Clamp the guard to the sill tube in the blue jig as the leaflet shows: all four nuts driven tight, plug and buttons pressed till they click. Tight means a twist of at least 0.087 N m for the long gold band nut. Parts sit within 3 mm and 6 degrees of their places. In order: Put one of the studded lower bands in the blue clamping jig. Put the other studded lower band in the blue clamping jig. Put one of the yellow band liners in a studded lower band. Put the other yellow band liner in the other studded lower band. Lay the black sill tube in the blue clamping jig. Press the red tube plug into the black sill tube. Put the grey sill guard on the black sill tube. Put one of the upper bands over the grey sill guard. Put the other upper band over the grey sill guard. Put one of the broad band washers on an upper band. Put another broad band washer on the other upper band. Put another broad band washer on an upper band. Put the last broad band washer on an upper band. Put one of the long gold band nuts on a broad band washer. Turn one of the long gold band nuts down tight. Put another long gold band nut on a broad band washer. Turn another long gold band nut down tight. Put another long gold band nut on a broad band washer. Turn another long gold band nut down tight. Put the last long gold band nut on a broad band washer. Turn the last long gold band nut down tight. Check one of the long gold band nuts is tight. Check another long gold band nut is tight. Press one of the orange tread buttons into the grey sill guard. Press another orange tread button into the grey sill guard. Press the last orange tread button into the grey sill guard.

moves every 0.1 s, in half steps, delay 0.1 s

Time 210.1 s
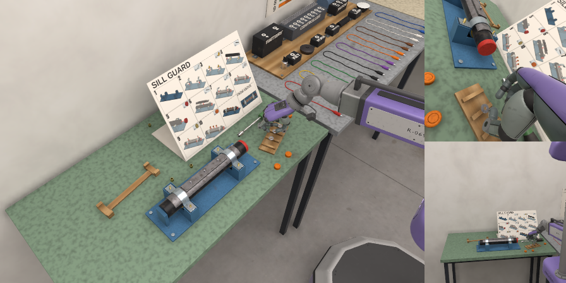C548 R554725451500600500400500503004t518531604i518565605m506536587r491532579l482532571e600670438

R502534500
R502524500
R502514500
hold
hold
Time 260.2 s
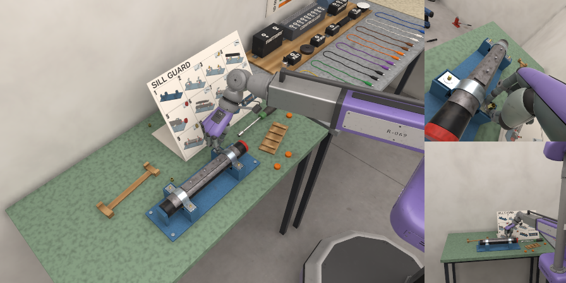C548 R505715428500600499429500429000t507539622i525558621m506536581r492531574l483531564e545663440

Rt508510498i497495499
hold
Rt508510497i498496499
Rt507511496i497495498
Rt507511495i497494498
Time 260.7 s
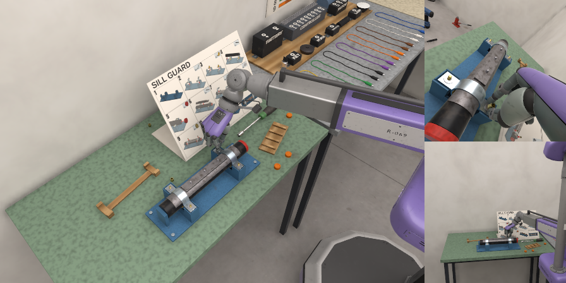C548 R505714428500600499429500429000t511539623i522557622m506536581r492531574l483531564e545663440

Rt507512495i497493498
Rt507512495i498492498
hold
hold
Rt502500499i499503500
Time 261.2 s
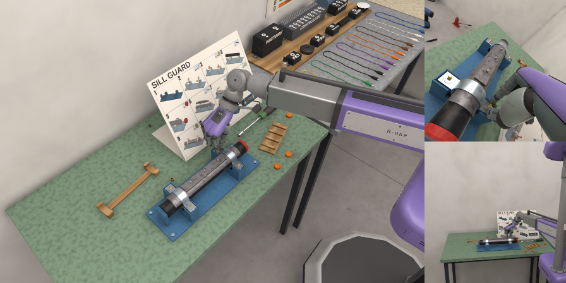C548 R505715428500600499429500429000t515539623i517559622m506535581r492531574l483531564e545663440

Rt502497499i499506500
Rt501497499i499506500
Rt497498499i503504500
Rt492501500i507500500
Rt489504500i510497500
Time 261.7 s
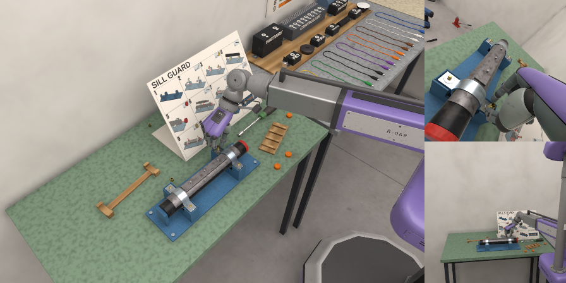C548 R505715428500600499429500429000t515536622i518565622m506535581r492531574l483531564e545663440

Rt491506500i507495500
Rt497507499i502494499
Rt504511498i497491498
Rt508514497i496489497
Rt509511498i497494499
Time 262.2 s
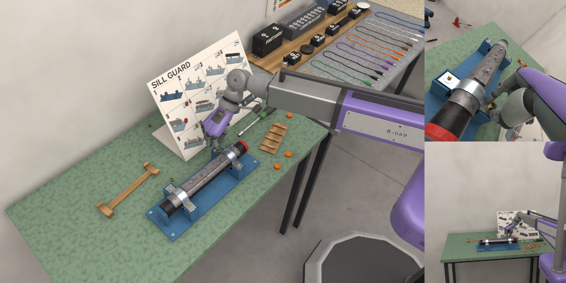C548 R505715428500600499429500429000t508539623i524556621m506536581r492531574l483531564e545663440

hold
Rt507510497i497496499
Rt507511496i497495498
Rt507511495i497494498
Rt507512495i497493498
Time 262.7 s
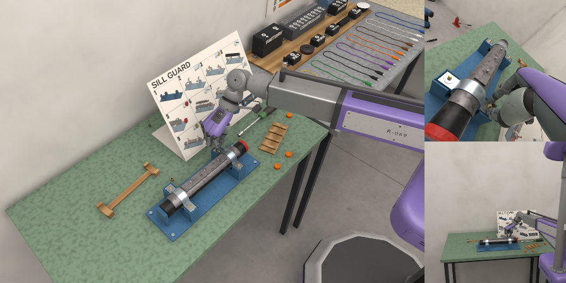C548 R505715428500600499429500429000t511539623i521558622m506536581r492531574l483531564e545663440

Rt507512495
hold
hold
Rt502501499i498502500
Rt502498499i498505500
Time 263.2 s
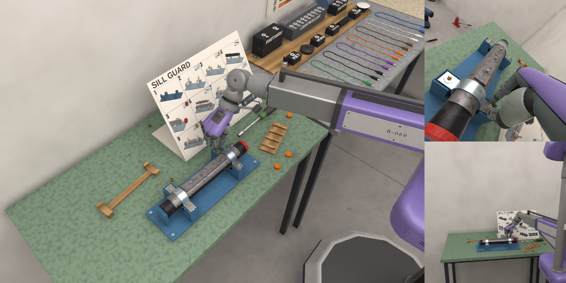C548 R505715428500600499429500429000t515539623i517559622m506535581r492531574l483531564e545663440

Rt502497499i498506500
Rt499498499i501505500
Rt494500500i506502500
Rt490503500i510498500
Rt490505500i510495499
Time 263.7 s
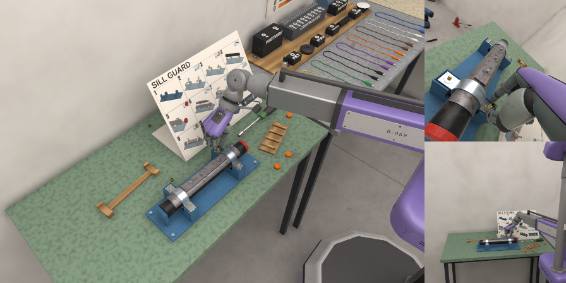C548 R505715428500600499429500429000t513536622i519565623m506535581r492531574l483531564e545663440

Rt495506499i505494499
Rt501509499i499492499
Rt506513498i495490498
Rt508514497i495490497
Rt508510497i497495498
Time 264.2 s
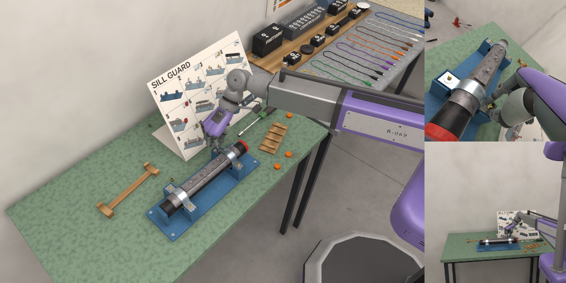C548 R505715428500600499429500429000t508539623i523556621m506537581r492531574l483531564e545663440

Ri498496499
Rt507511496i498496499
Ri498494498
Rt507511495i497493498
Rt507512495
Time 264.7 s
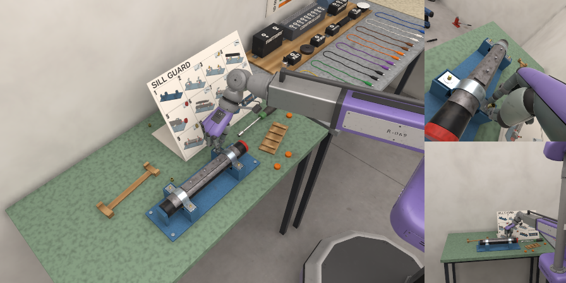C548 R505715428500600499429500429000t512539623i521558622m506536581r492531574l483531564e545663440

Ri498492498
Rt506512495
hold
Rt502500499i498504501
Rt502497499i498507500
